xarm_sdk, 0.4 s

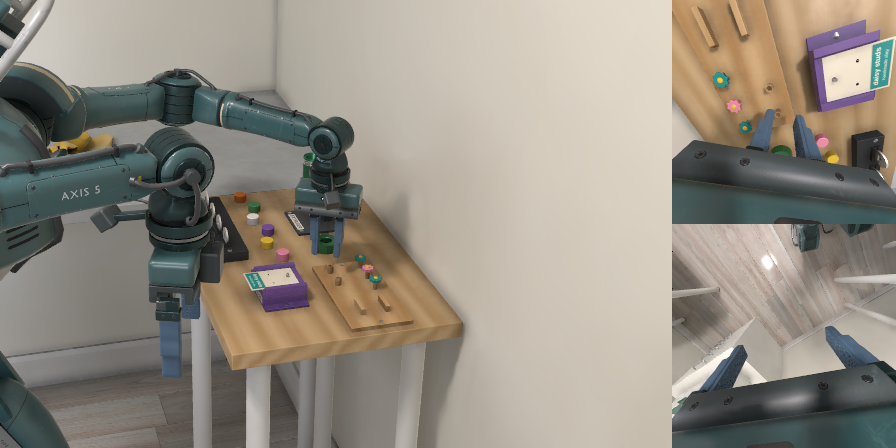R 394 -336 309, 0 0 -100, 0 100 0, 110. L 525 364 63, -1 0 -100, -99 13 1, 28. Base. Camera 588 -1384 976, -2 90 -44, 100 5 4
right.set_servo_cartesian([394.1, -336.2, 308.8, -180.0, 0.0, 179.9])
right.set_gripper_position(850)
left.set_servo_cartesian([524.7, 363.5, 62.8, 179.6, 0.0, -97.6])
left.set_gripper_position(215)
base.move(0.0, 0.0, 0.0)

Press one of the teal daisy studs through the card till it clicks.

right.set_servo_cartesian([394.1, -336.3, 308.9, -180.0, 0.0, 179.9])
left.set_servo_cartesian([577.1, 395.7, 58.1, 179.7, 0.1, -71.4])
base.move(-0.1, 0.0, 0.0)
